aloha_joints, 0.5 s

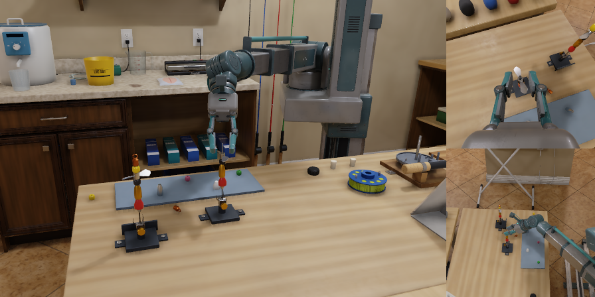R joints -65 94 126 104 27 -53 142, 333 790 182, -6 74 -67, 100 8 0, 32. Torso joints 663. Base. Camera 263 1637 496, 7 -93 -35, -100 -8 1
[-1.127, 1.633, 0.126, 0.104, 0.476, -0.930, 2.476, 0.33, 0.663, 0.000, 0.000, 0.000]

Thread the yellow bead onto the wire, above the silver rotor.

[-1.005, 1.637, 0.127, 0.106, 0.556, -0.995, 2.350, 0.33, 0.663, 0.000, 0.000, 0.000]
